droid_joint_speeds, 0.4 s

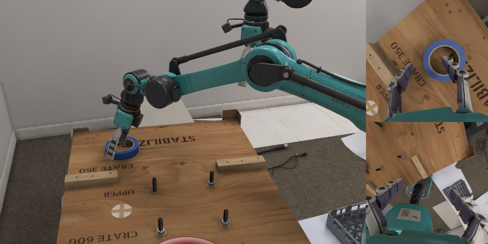R joints -15 14 117 0 90 15, 495 -56 433, 0 0 -100, 0 -100 0, 116. L joints -5 79 114 -7 71 20, 860 143 188, 33 9 -94, 26 -97 0, 77. Torso joints 290. Camera 135 949 870, 44 -75 -48, -86 -50 0

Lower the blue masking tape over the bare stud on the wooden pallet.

[0.00, 0.00, 0.00, 0.00, 0.00, 0.00, 0.00, 0.00, 0.03, 0.01, 0.00, 0.00, 0.00, 0.33, 0.000]
